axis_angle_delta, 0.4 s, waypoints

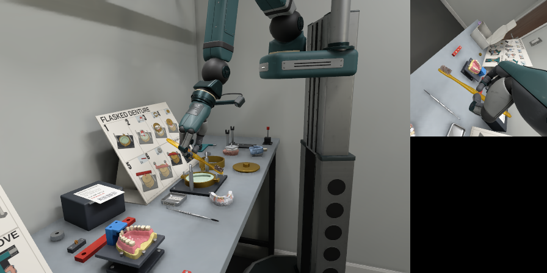R 379 412 168, 15 -8 -99, 43 90 0, 2, tips 17 34 106, 18 56 108, 7 45 62. Base. Camera 286 1054 364, 8 -97 -22, -100 -7 -4

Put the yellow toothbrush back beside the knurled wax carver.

position: 0.0 -0.1 0.0; rotation: 0.55 0.54 -0.64 0.5; gripper: 0.0; thumb: 0.0 0.4 -0.2; index: 0.2 -0.9 -0.7; middle: 0.0 0.0 0.1
base: 0.8 0.0 1.7
